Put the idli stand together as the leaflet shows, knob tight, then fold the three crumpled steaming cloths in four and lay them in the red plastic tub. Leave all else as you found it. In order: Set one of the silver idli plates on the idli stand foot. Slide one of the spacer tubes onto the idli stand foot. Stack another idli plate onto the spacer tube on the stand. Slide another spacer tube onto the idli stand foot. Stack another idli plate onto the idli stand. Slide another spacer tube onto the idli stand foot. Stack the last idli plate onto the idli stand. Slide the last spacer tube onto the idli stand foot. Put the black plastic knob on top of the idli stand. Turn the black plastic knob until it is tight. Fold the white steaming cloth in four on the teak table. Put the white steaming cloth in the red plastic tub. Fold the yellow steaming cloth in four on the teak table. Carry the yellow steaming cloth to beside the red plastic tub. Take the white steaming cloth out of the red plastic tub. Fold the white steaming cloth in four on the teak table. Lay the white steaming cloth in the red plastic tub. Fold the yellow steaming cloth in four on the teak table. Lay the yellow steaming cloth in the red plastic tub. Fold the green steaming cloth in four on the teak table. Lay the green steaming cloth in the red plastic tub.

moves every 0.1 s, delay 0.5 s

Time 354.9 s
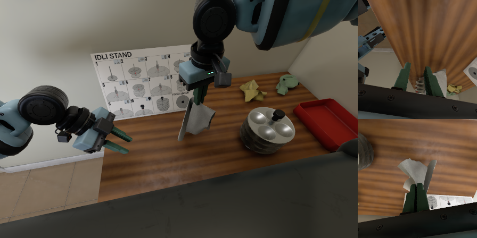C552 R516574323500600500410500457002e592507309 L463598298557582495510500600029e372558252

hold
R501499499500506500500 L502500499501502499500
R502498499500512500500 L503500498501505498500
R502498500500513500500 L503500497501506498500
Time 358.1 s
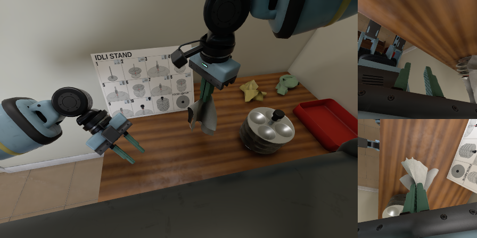C552 R520571323500600500445500583002e593498303 L472599290562569463564483575029e380566260

hold
hold
hold
hold
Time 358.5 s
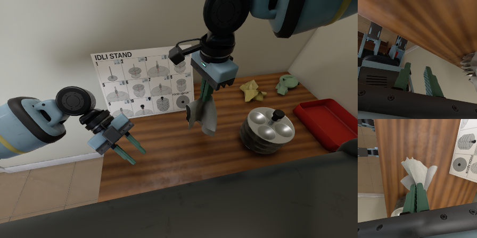C552 R520571323500600500456500590002e593497303 L472599289561568460568481571029e381567261

hold
R500499501500497500500 L501499503499497499500
R499499502500493500500 L502498507498493499500
R499500503500489500500 L502498509498490498500
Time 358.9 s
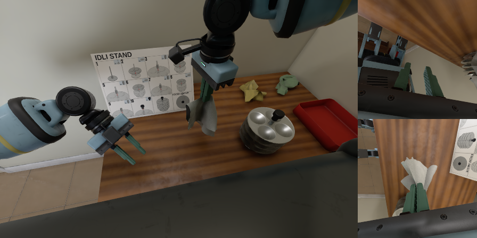C552 R520571323500600500456500590002e593497303 L472599289561568460568481571029e381567261

R498500504500487500500e498502502 L502498511498487498500
R498500505500486500500e498502502 L502498512497486497500
R498500505500485500500e498502502 L503497513497486497500
R498500505500485500500 L503497514497485497500
R498500505500485500500 L502496514497485497500
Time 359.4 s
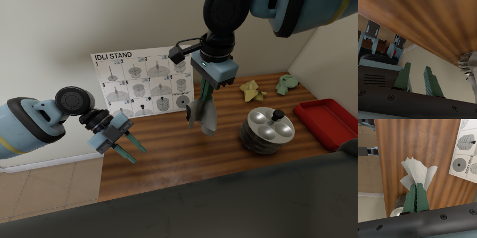C552 R520570324500600500450500586002e593498304 L473598291565567463562482576029e380567259

R498500505500485500500 L502497513497485497500
R498500505501484500500 L502497513498485497500e494498493
R498500505501485500500 L502497513498485497500e494497494
R498500505500485500500 L502497514497485497500e496498494
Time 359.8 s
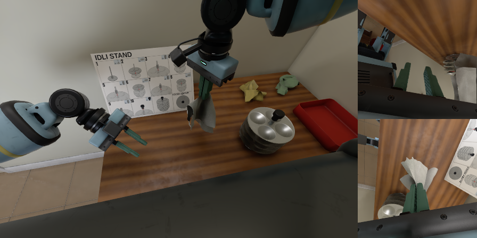C552 R519570326500600500432500573002e592499304 L474597297574563475544483588029e378568256

R498500505500485500500 L502497514497485497500
R498500505500485500500 L501497514497485497500
R498501505500484500500 L501498513497485497500
R497499505500484500500 L501497514498485497500
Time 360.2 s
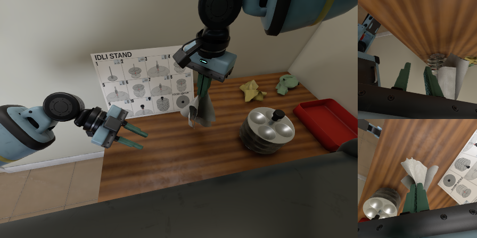C552 R518570328500600500417500555002e592501306 L475595302580559491522485596029e376567253

R498499505500485500500 L501497514498486497500
R498500504500485500500 L501498513497486497500
R498500504501485500500 L501498514497485498500
R498500505501485500500e495499501 L500497514497485498500
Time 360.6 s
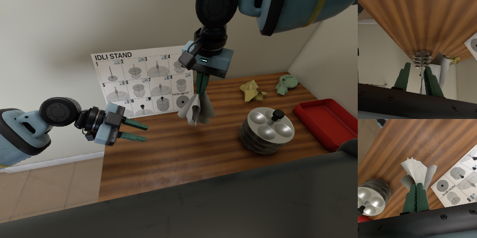C552 R517571330500600500406500534002e591504308 L476595309583555507499490599029e375567251

R498500505500487499500e497500501 L500497512498487497500
R498500504500489500500e498503502 L500498510498488497500
R499499503500491500500 L500498508498491498500
R500500502500493500500 L500499506499494499500e500497502
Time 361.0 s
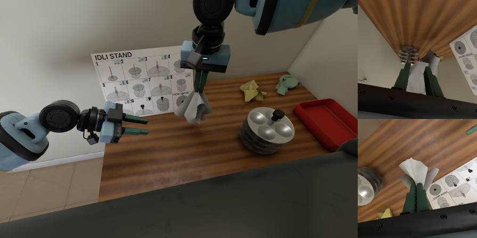C552 R516570332499600500401499511002e590506309 L476594315582552523476495597029e374567251

R500500501500496500500 L500499503
L500500501500499500500
L500500500
hold
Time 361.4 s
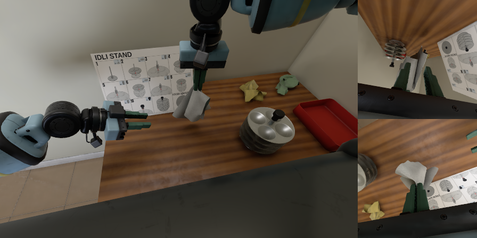C552 R515570334500600500400500492002e589506309 L476592320578550537458499591029e374567251

hold
hold
hold
hold
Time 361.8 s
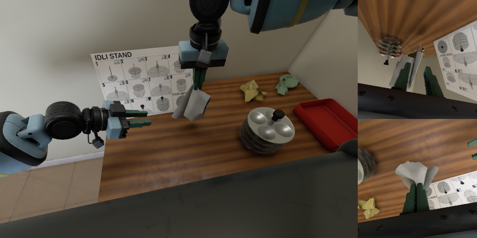C552 R515570334500600500401500487002e589506309 L476592321577550540454500589029e374566251

hold
hold
hold
L500500501
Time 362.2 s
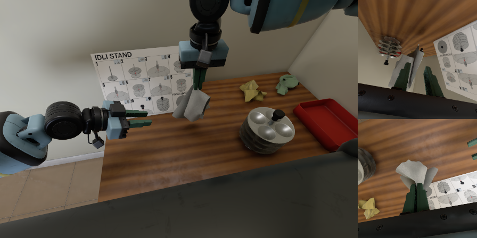C552 R515570334500600500401500487002e589506309 L476592321577550540454500589029e374566251

L503501507500502500500
L506503514500504500503
L510505519500506500500
L512506522500508500505
L514508521500509500500
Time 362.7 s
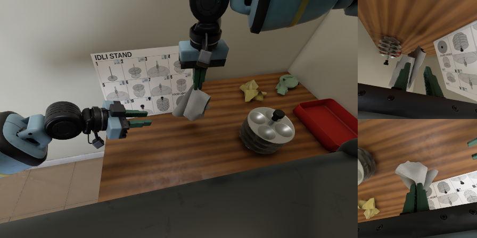C552 R515570334500600500401500487002e589506309 L476592321577550540454500589029e374566251

L517509519500509500500
L519510516500509501500
L520510513500507501500
L522512511500504500500
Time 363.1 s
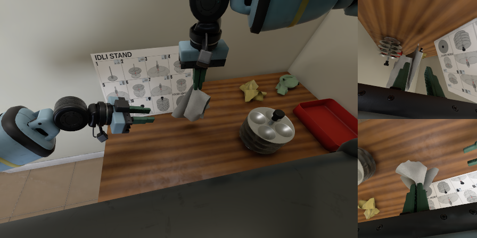C552 R515570334500600500401500487002e589506309 L480594327580550534461500592035e380568258

L522513509
L521513506e516504511
L519512503
L515510502
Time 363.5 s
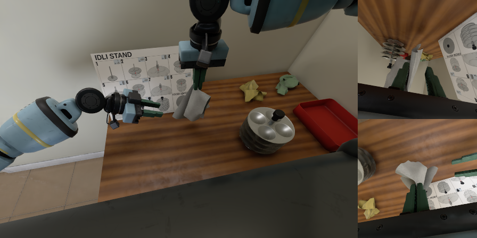C552 R515570334500600500401500487002e589506309 L487598336583550522474500597035e390572268

L511507501
L506504500
hold
hold
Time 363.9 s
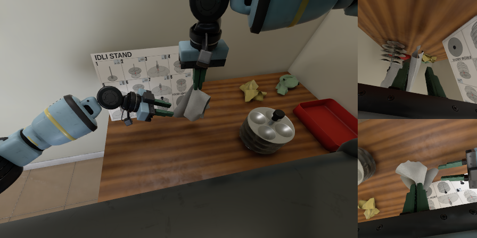C552 R515570334500600500401500487002e589506309 L497603339584550520477500597035e398575272

hold
L500500500500500500492
hold
hold
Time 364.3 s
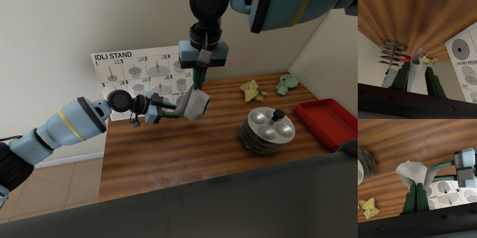C552 R515570334500600500401500487002e589506309 L501606339584550521476500597035e401576273

hold
L500500500500500500491
hold
L500500500500500500491
hold
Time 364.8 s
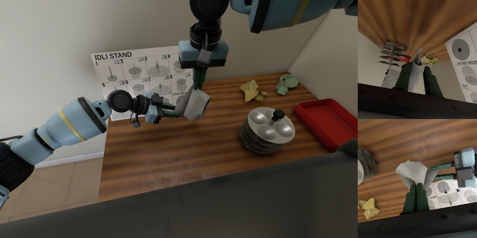C552 R515570334500600500401500487002e589506309 L501606339584550521476500597027e400576273

hold
hold
L500500500500500500495
hold
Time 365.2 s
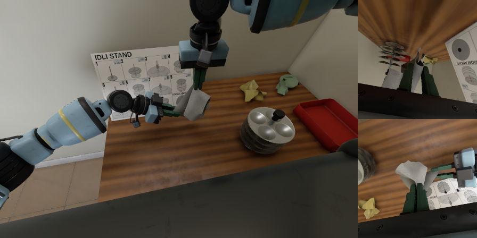C552 R515570334500600500401500487002e589506309 L501606339584550521476500597011e400576273

hold
hold
hold
hold
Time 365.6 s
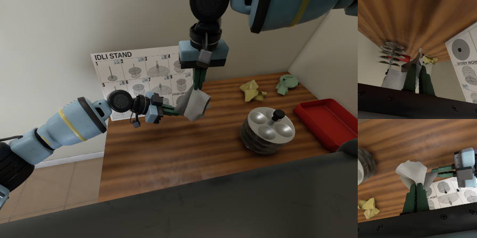C552 R515570334500600500401500487002e589506309 L501606339584550521476500597002e400576273

hold
hold
R499501500500496500500 L497499500500500502500
R498501500500492500500 L494498499499500503500
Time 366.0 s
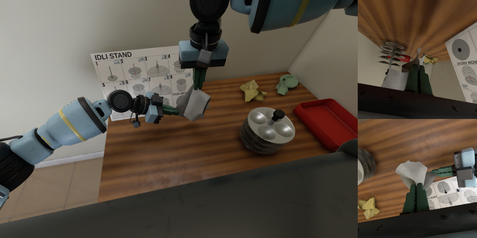C552 R515570334500600500401500487002e589506309 L501606339584550521476500597002e401576273

R497502501500489500500 L492498499499501504500
R496503501500487500500 L491498498499501505500
R495504501500485500500 L490497498499500506500
R495504501501485500500 L489497498498500506500
R496505501501485500500 L488497498498501506500
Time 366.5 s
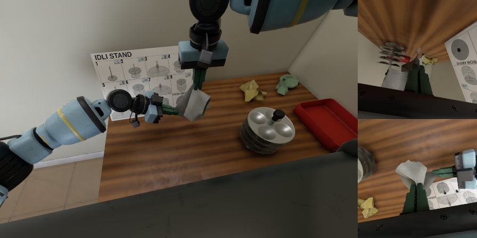C552 R515570334500600500402500481002e588507310 L500605339583552520476500597002e400574273

R496506501500484500500e495502502 L488497498498501506500
R495506502500484500500 L488497498499501506500
R495506502500484500500 L488498498499501506500
R495507502500485500500 L487498498499500506500
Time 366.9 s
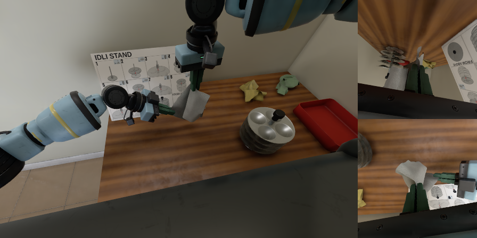C552 R513572335500600500408500461002e587509311 L495604338578559519477500597002e397570274

R495507502501485500500 L487498498498500507500e495486501
R495508502501484500500 L486498498498501508500e496484502
R495509502500484500500 L485499497498501509500
R495510503500485501500 L485499497498500510500
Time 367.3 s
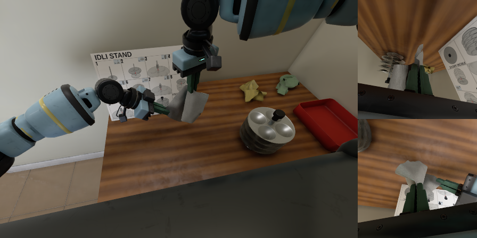C552 R511574335500600500421500439002e585511312 L490603337573567516478500598002e395566274

R494510504501485501500 L485498498498500510500
R494511504501484501500 L484498498498501510500
R494513503501484501500 L483499498498501510500
R494513503501485501500 L483499498497500510500
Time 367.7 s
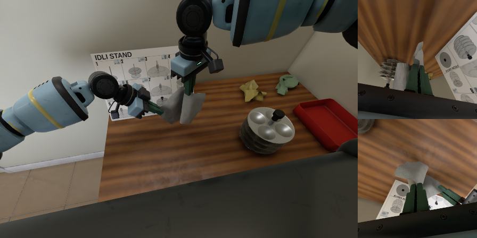C552 R509578336500600500437500422002e583514314 L484603336565575514479500598002e393560275

R494513503500485500500e493506503 L483499497497500511500
R494513504501484500500e493507503 L484499497498501511500
R495514503501484501500e496509503 L484499497498501510500
R495515502500485502500e496510503 L484499497498500510500
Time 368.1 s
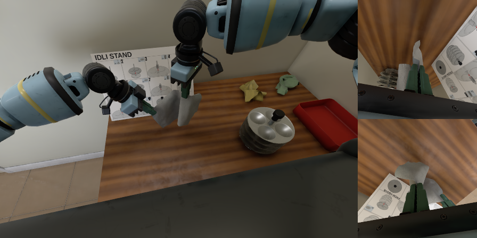C552 R506583338498600501458500409002e581518315 L476602335552584511480500598002e392555276

R494515502500485502500e495510503 L484500497498500511500
R494515502501485502500 L484500497498500512500
R494517502501484502500 L484500497497500512500
R495515501500486502500 L486500497497500511500
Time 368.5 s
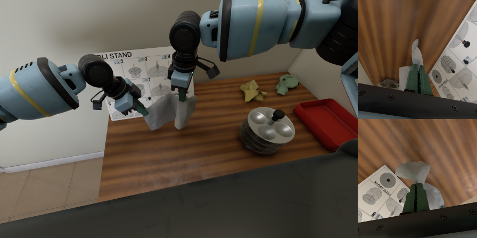C552 R503589339497600501481500402002e579522317 L469601334539592508480500598002e392550277

R496513501500488502500 L488500498498500509500
R497511501500491502500 L490500498499500507500
R497507500500494501500 L493500498499500505500e502492502
R499504499 L497500499499500503500
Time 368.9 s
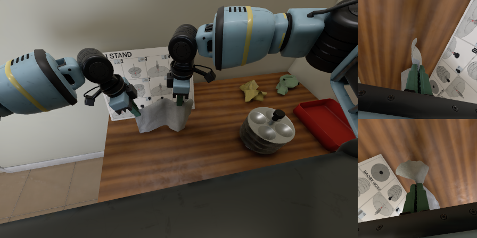C552 R501596340494600500505500400002e577527318 L462601332522597504480500598002e393545278

R500501500500499500500 L499500500500500501500
hold
hold
hold
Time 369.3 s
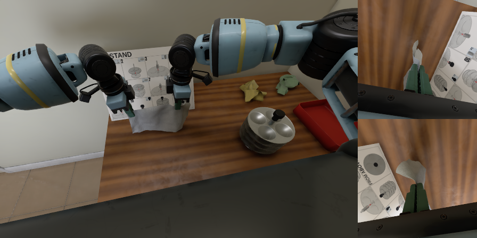C552 R499601340492600498519500402002e577530318 L457601331511599502480500598002e394542279

hold
hold
hold
hold
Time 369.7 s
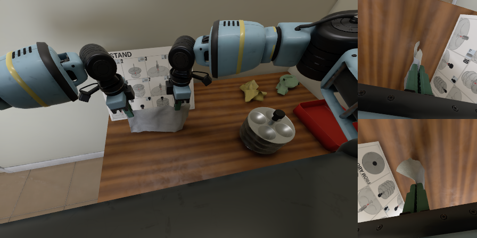C552 R499601340492600498520500402002e577531318 L457601331510599502480500598002e394541279

hold
hold
hold
R500505498 L501504499
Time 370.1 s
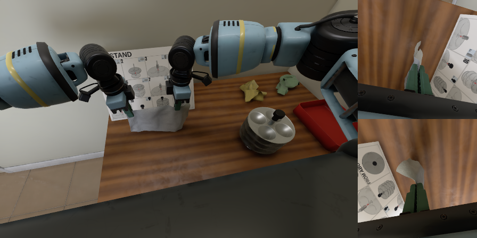C552 R499601340492600498520500402002e577531318 L457601331510599502480500598002e394541279

R501511497 L501510497
R502515495 L501515494
R502516493 L500516493
R503518491e502506500 L500517492501500500500
R503518491501499501500e502505500 L501518491502500500500
R502517489503499501500e505504499 L502518489503500500500
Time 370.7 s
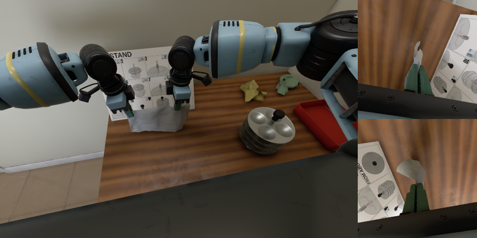C552 R499603339492600498520500402002e577532319 L457602331510599502480500598002e394543279

R503517487503500501500e503505500 L503517488503500500500
R502516486503500501500 L503516486503500501500
R503516486503500500500 L503516485503500501500
R503514486504500501500 L503513486504500500500
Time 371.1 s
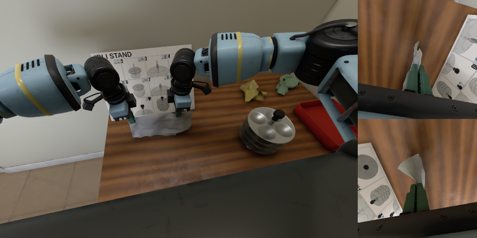C552 R500610336492600499520500402002e578535319 L458610328510599503480499598002e393546278

R503514485503500501500 L503515485503500500500
R503514485503500500500 L503514485503500501500
R503513485503500500500 L503513485503500501500
R503513484503501501500 L503513484503500501500
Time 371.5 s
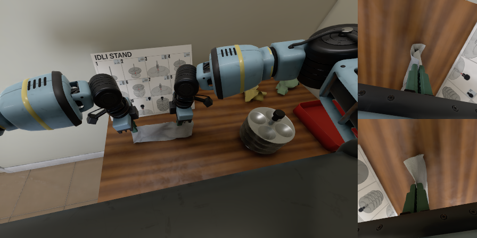C552 R501617330490599503520505402002e579537318 L459617322509599508480494598002e390550275

R503512484504501501500 L503513484503499501500
R503512483504500501500 L503512484504499501500
R503512483503500500500 L503511483504500501500e498505496
R504511483503500500500 L504511483503500500500e499505497
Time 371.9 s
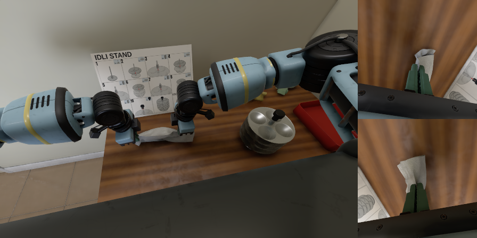C552 R503624324489599509520511403002e580539318 L460623316508599513480489597002e389553273

R503509483504500501500 L504510483503500500500
R504509484504500501500 L503509484503500501500
R503506486503500500500e497504500 L502506486504500501500
R502505488502500500500 L502505489
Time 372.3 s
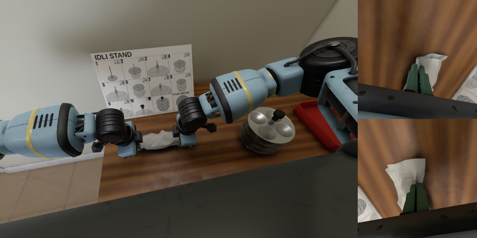C552 R504629317488598514519516403002e581543318 L462629308507598518479483596002e388557272

R501503492502500500500 L501503492502500500500
R501502496 L501502496
hold
hold
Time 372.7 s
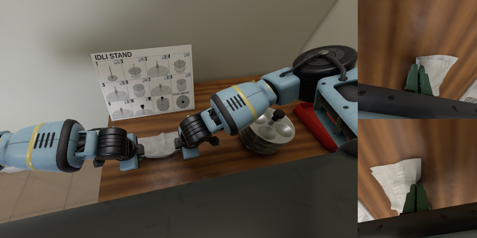C552 R506633310487597520519522404002e580546318 L463633301506597523479478595002e387560270

hold
hold
R501500497500500500510 L501500497500500501510
R501500494500500500524 L501500494500500501524
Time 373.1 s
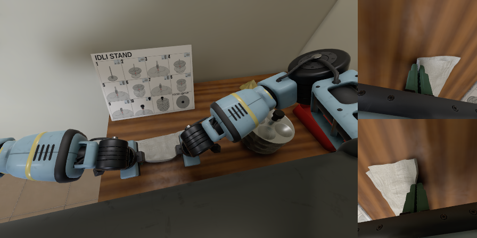C552 R506635307487597522519524405002e580548318 L464634299506596526479476595002e387562270

R502500493 L501500493500500500500
R501500494 L501500494
L501501496
R500500499
L500500500
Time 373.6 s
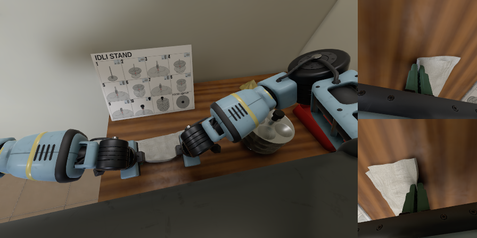C552 R506635306487597522519524405017e580548318 L464634298505596526480476595010e388562270

hold
R500499499 L500498500
R502490497 L500490497
R503481495 L499481494
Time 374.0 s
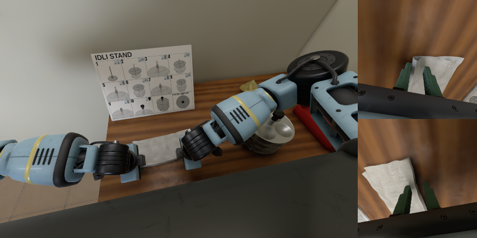C552 R507635304487597522519524405026e580548318 L464635296505596526480476595026e388563270

R503478496499503500500 L498477494499499499500
R503479498498507500500 L496477495498499498500
R503483501496511499500e503487501 L494479497497498497500
R504487505494515499503 L492482499495497497500
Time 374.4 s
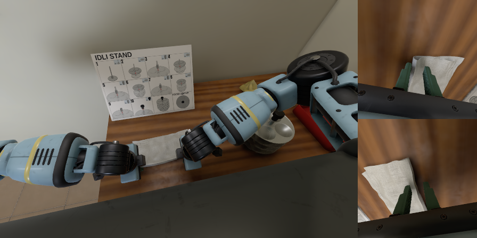C552 R507633303487597522519524405026e580547318 L464633295505596526479476595026e387562270

R504488508494517499500 L490485501495497496500e488486491
R505490510494516499500 L489486503495497496500
R505491511494516499500 L488488504495497496500
R506492512494517499500 L487489505495497496500
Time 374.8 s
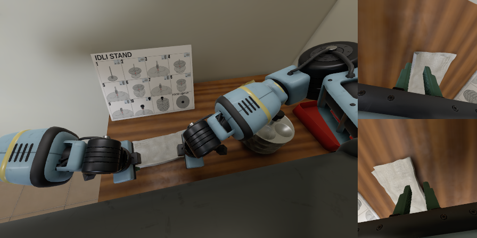C552 R509624303489597520509521403026e582542318 L463623293507597524477479595026e383557268

R506494513494517499500 L486490505495497496500
R505496513494516499500 L485490505495497496500
R506497511494516499500 L485490505495497496500
R506498510494517499500 L485490504496496497500
